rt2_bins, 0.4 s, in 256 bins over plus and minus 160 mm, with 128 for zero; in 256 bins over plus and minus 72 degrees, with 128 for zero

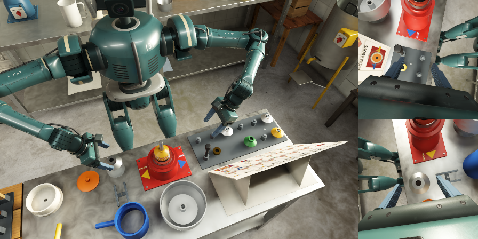R 347 -201 120, 1 50 -87, 100 0 0, 92. L 366 229 141, 0 -50 -87, -100 0 0, 70. Base. Camera 844 -93 926, -57 21 -80, 35 94 1

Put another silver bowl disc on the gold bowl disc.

0 128 128 128 128 128 128 42 114 195 98 128 128 127 93 128 128 128
